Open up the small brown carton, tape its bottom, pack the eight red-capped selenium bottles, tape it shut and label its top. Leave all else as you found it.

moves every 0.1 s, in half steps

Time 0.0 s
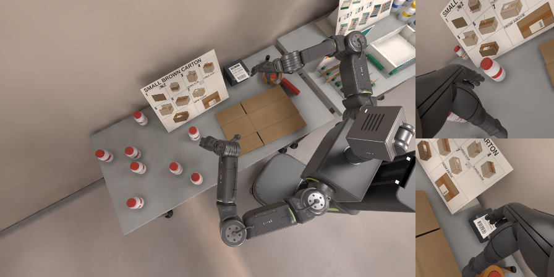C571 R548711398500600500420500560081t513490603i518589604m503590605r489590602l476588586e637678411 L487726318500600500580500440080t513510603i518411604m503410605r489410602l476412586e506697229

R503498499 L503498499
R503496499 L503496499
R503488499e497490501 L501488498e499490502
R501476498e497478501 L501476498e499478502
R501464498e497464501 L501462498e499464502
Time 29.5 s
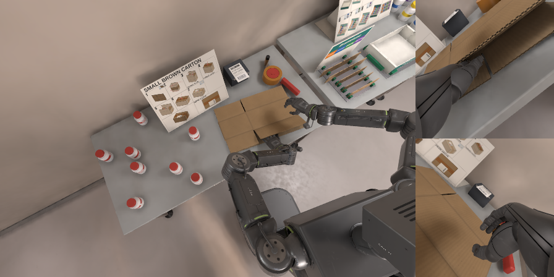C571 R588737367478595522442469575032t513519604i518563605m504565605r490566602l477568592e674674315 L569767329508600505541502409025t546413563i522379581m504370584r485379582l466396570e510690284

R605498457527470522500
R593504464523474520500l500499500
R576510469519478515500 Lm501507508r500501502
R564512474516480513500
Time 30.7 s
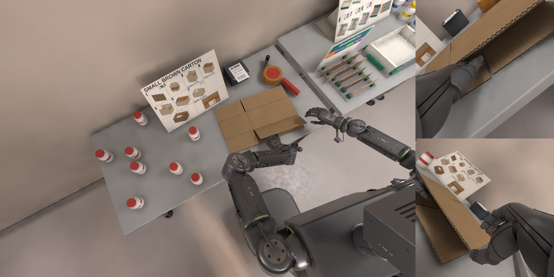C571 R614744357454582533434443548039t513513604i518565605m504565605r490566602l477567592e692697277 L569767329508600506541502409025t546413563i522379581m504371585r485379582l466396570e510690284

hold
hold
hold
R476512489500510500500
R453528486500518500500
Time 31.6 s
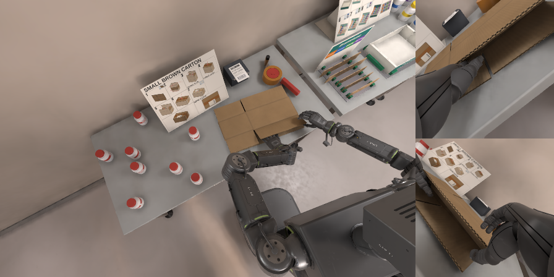C571 R607751357457582537438443554039t513513604i518565605m504565605r490566602l477567592e687703279 L569767329508600506541502409025t546413563i522379581m504370585r485378582l466396570e511690284

hold
hold
Lm500509509
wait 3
Lm500508508
R500500500
hold
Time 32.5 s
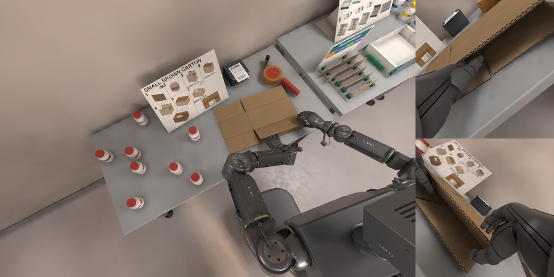C571 R605753358457582537438443554039t513513604i518565605m504565605r490566602l477567592e686704279 L569766329508600506541502409025t546413563i522379581m504371585r485379582l466396570e511690284

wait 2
Rt500503500i500498500m500498500r500497500l500498500
Rt500505500i500495500m500495500r500495500l500496500 Lr499500500
Ri500496500r500495500l500496500 Lm500509508
Rt500504500i500496500m500495500r500495500l500496500
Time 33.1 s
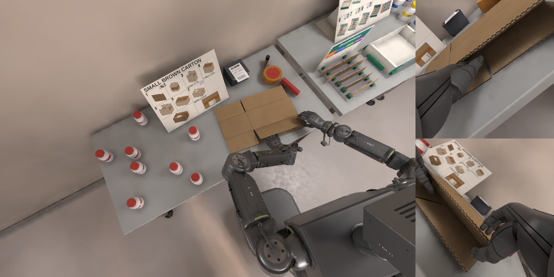C571 R605753358457582537438443554031t513517604i518561605m504561605r490561602l477563592e686704279 L569766329508600506541502409025t546413563i522379581m504371585r485378582l466396570e511690284

Rt500504500i500496500m500495500r500495500l500496500
Rt500504500i500496500m500495500r500495500l500495500 Lm500509509
Rt500504500i500496500m500495500r500495500l500495500 Lm500510510
Rt500504500i500496500m500495500r500495500l500495500 Lr501500500
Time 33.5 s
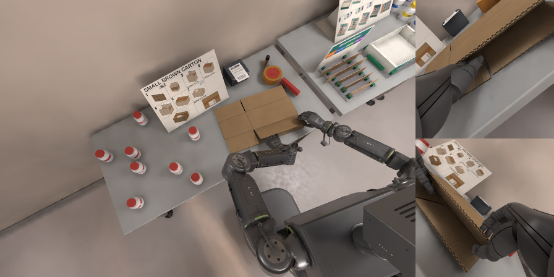C571 R605753358457582537438443554021t513522604i518556605m504555605r490555602l477558592e686704279 L569767329508599506541502409025t546413563i522379581m504371585r485378582l466396570e511690284

Rt500504500i500496500m500495500r500495500l500495500
Rt500504500i500496500m500495500r500495500l500495500
Rt500504500i500496500m500495500r500495500l500494500
Rt500504500i500496500m500495500r500495500l500494500
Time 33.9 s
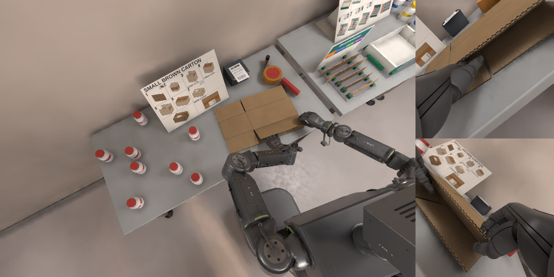C571 R605753358457582537438443554012t513526605i518552605m504549605r490550602l476552592e686704279 L569767329508600506541502409025t546413563i522379581m504371585r485378582l466396570e511690284

Rt499505500i500496500m500495500r500494500l500494500
Rt499500500i500499500m500499500l500495500
Rt501514495i500493498m500496498l501498500 Lm500510511
Rt503528487i499486494m500493496
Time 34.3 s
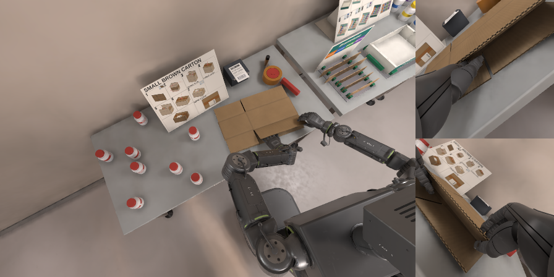C571 R605753358457582538438443554005t513531603i518550605m504547606r490544602l477546592e686704279 L569766329508600506541502409025t546413563i522379581m504371585r485378582l466396570e511690284

Rt505535479i499480490m500489493
R499498497500500500500t504527484i499480490m501488493 Lm501511511
Rt503527485i500479490m501487493r500499500l500499500 Lm501512511
Rt503526485
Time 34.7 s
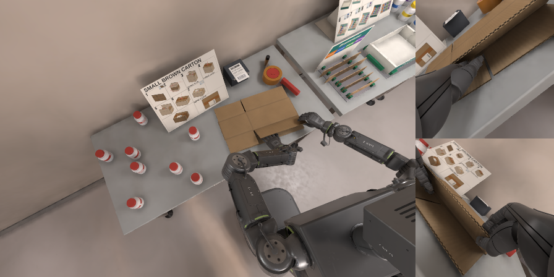C571 R605753358456582538439442554000t514536602i516549605m502546605r490544602l477546592e685705278 L569766329508599506541502409024t546413563i522379581m504372587r486378582l466396570e511689284

hold
Lm500510509
Lm500508508
R501496498 L500506496495502497500
R496474503 L500506496495510497500m500508507
R492448507 L500504496496518498500m500508507
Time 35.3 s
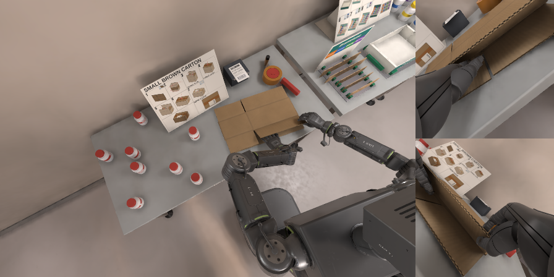C571 R605753358456581538439442553000t513535602i516549605m501545604r490543602l477545592e686705278 L569766329508600506540502408025t546413563i522379581m503371586r486378582l466396570e510689284

R485416507t502527485i501478490m504487494r500499500l500498500 L500504496496518498500
R475394504500498500500 L502504496496514498500m502508508
R464380494 Lm504509509
R456374485498496499500t502529484i500480490m503490494 L505504496496508498500
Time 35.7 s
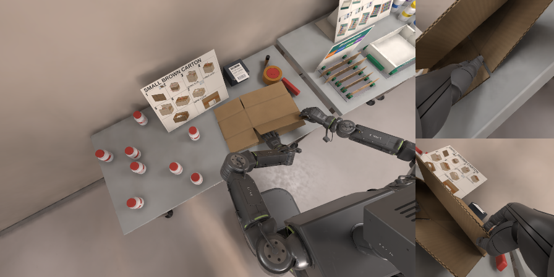C571 R602739359456581538438442553000t513534603i516547605m501543605r490541602l477543592e691690288 L569767329508600505533502406025t546413563i522379581m500371585r486378582l466396570e509689284

R448376474 L503504490496518498500
R447386469 L499504486496532498500m505510510
R452410467499498497500 L495504484496542498500m506510510e460498485
R458430468 L491502484496548498500m506510510r499500500e452506476
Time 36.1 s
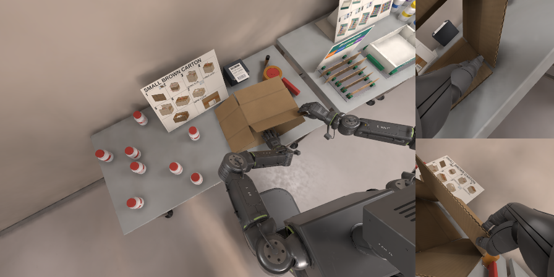C571 R594721356456581537438442553000t514534603i518547605m502543605r490542602l477543592e691676296 L569767328508600504522502402025t546413563i522379581m503371585r486378582l466396570e506688283

R462446470499496497500 L490504485495548497500e449510472
R462454473 L488504489496548498500e455500478
R462462474 L487504491496548500500
R460466473 L485504494496548500500m501509509
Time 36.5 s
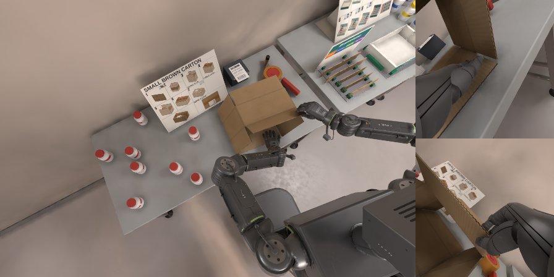C571 R589715353456582537437443552000t514534603i518547605m502543604r490542602l477543592e690674299 L568766327509600502501502400025t546413563i522379581m506372586r485378582l466396570e499688280

R458470473500498500500 L487504495496548500500m500509509
R456474472 L487504495496548500500m499508509
R455478471 L488504498496544500500
R453484470t500529483i499479489m502490494 L489506499494540499500m499508508
